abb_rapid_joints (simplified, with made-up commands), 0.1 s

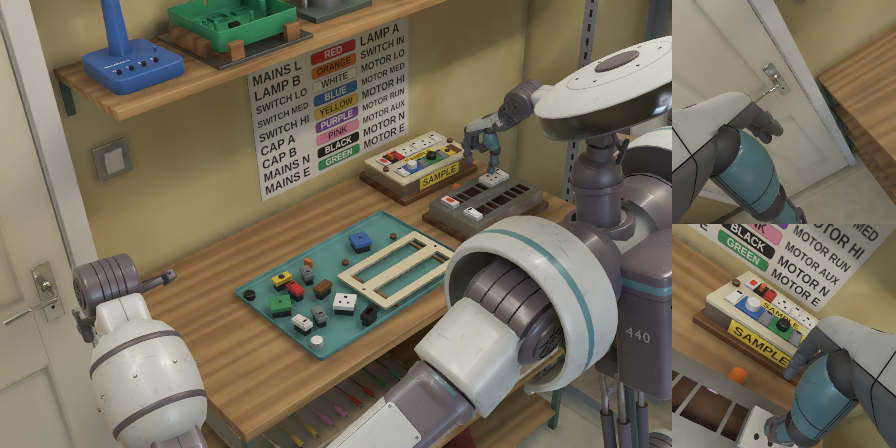R joints 69 65 -64 74 73 -45 10, 777 -600 104, 0 1 -100, 100 -1 0, 36, tips 21 19 153, 21 96 155, 9 55 89. L joints 20 61 16 109 61 -85 9, 590 575 287, 0 0 -100, -100 0 0, 119, tips 21 14 152, 30 -130 154, 6 -130 154. Torso joints 547. Base. Camera -495 923 1249, 65 -51 -56, -65 -76 -5
T_ROB_R: MoveAbsJ [68.9,65.4,-64.4,73.8,73.1,-45.0,9.8], v10, fine, tool0;
T_ROB_R: g_MoveTo 36.3;
T_ROB_R: Set_thumb [21.2,19.0,153.4];
T_ROB_R: Set_index [21.1,96.2,154.8];
T_ROB_R: Set_middle [8.9,55.1,89.4];
T_ROB_L: MoveAbsJ [20.2,61.0,16.3,109.2,60.9,-84.7,9.2], v10, fine, tool0;
T_ROB_L: g_MoveTo 119.0;
T_ROB_L: Set_thumb [21.4,13.5,151.9];
T_ROB_L: Set_index [29.9,-129.6,153.6];
T_ROB_L: Set_middle [5.8,-130.1,154.5];
Set_torso [546.5];
Set_base [0.0,0.0,0.0];

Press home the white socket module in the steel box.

T_ROB_R: MoveAbsJ [68.7,64.7,-64.4,73.0,72.5,-44.5,9.6], v60, fine, tool0;
T_ROB_R: Set_thumb [21.3,19.2,153.4];
T_ROB_R: Set_middle [8.9,54.5,92.5];
T_ROB_L: MoveAbsJ [20.0,60.9,16.6,109.3,61.0,-84.7,9.2], v20, fine, tool0;
Set_base [0.0,0.1,0.0];
